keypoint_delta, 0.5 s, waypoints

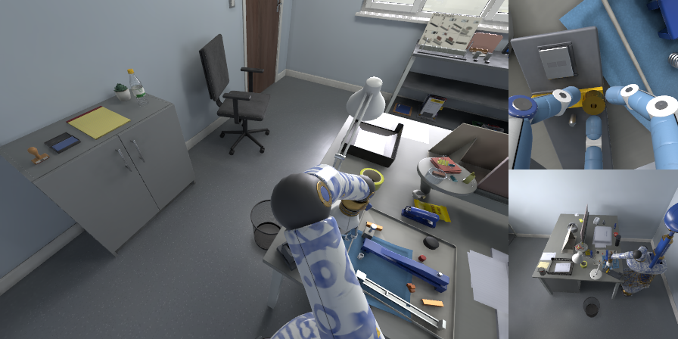R 294 714 378, 1 100 0, -12 0 -99, 31, tips 0 -23 147, 20 12 146, -20 12 146. Base. Head 31 46. Camera 763, 0 72 70, 100 0 0

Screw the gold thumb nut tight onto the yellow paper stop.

R500492500448501481552501519t500500500i500500500m500500500 B500500501
